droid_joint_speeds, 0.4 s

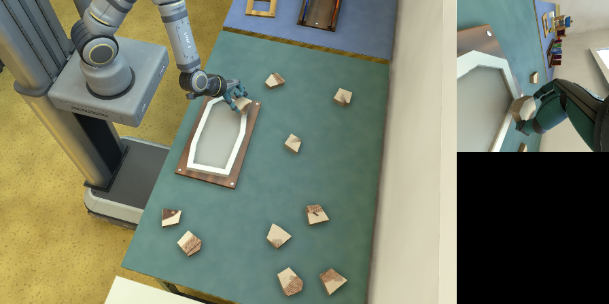R joints -45 37 -47 135 -55 -55 -11, 458 73 68, 56 -14 -81, 24 97 0, 31, tips 13 9 105, 13 67 105, 5 38 53. Torso joints 568. Base. Camera 612 -628 1025, -13 47 -87, 96 27 0

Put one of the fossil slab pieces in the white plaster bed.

[0.01, 0.01, 0.01, -0.01, 0.00, 0.00, 0.01, 0.80, 0.000, 0.000, 0.000, 0.000, 0.000, 0.000, 0.000, 0.000, 0.000, 0.000, -0.168, 0.000, -0.003]
